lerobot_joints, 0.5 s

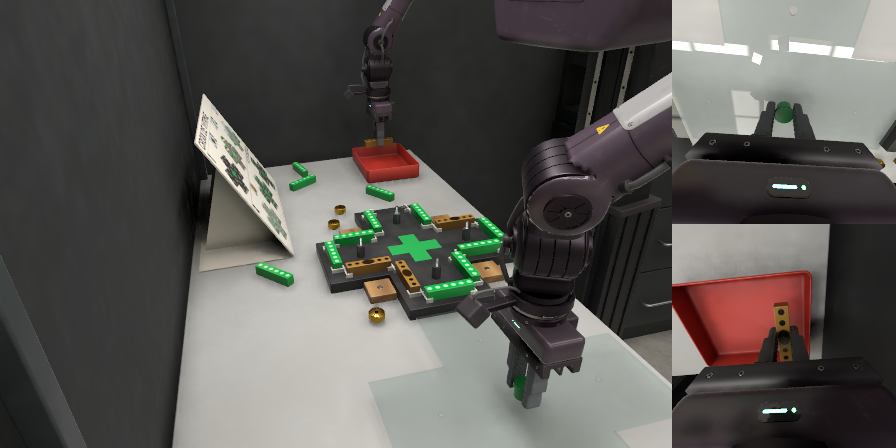R joints 69 111 -128 95 -32 3 -94, 114 -591 67, 0 0 -100, -22 -97 0, 17. L joints 77 56 -124 97 -46 -13 -63, 384 309 39, 0 1 -100, -19 -98 -1, 25. Torso joints 910. Base. Camera 747 624 511, -32 -82 -46, -92 39 -6
{"right_j1.pos": 68.6, "right_j2.pos": 110.8, "right_j3.pos": -127.8, "right_j4.pos": 95.0, "right_j5.pos": -31.8, "right_j6.pos": 3.3, "right_j7.pos": -93.9, "right_grip.pos": 15, "left_j1.pos": 77.2, "left_j2.pos": 56.3, "left_j3.pos": -124.2, "left_j4.pos": 97.2, "left_j5.pos": -45.9, "left_j6.pos": -12.5, "left_j7.pos": -62.7, "left_grip.pos": 23, "t1.pos": 909.7, "forward.pos": 0.0, "left.pos": 0.0, "turn_left.pos": 0.0}

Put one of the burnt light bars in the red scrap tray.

{"right_j1.pos": 61.2, "right_j2.pos": 98.7, "right_j3.pos": -134.7, "right_j4.pos": 87.7, "right_j5.pos": -16.6, "right_j6.pos": 6.7, "right_j7.pos": -85.4, "right_grip.pos": 24, "left_j1.pos": 77.3, "left_j2.pos": 56.5, "left_j3.pos": -124.2, "left_j4.pos": 97.5, "left_j5.pos": -45.9, "left_j6.pos": -12.7, "left_j7.pos": -62.6, "left_grip.pos": 0, "t1.pos": 910.7, "forward.pos": 0.2, "left.pos": 0.2, "turn_left.pos": 0.0}
